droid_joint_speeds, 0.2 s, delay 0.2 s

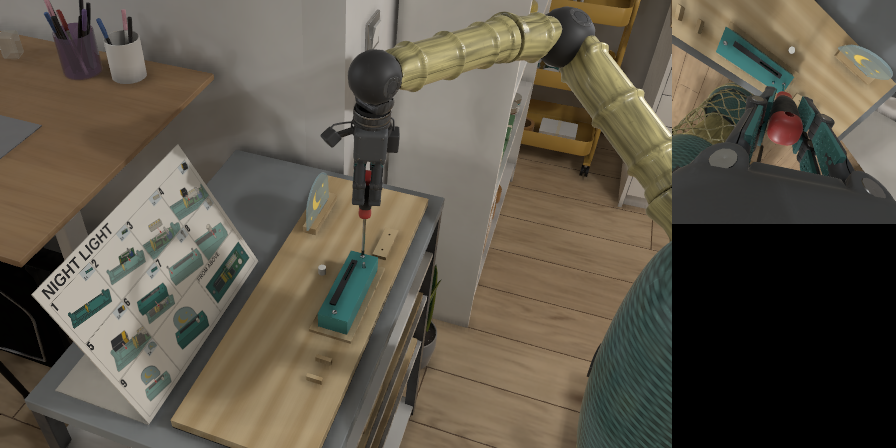R joints 116 32 88 103 -67 -95 -138, 665 -20 241, 2 1 -100, 51 -86 1, 31. Torso joints 517. Camera 174 845 1026, 41 -63 -66, -84 -54 0

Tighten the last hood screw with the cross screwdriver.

[-0.01, 0.00, -0.04, 0.03, -0.02, 0.05, 0.09, 1.00, 0.000]
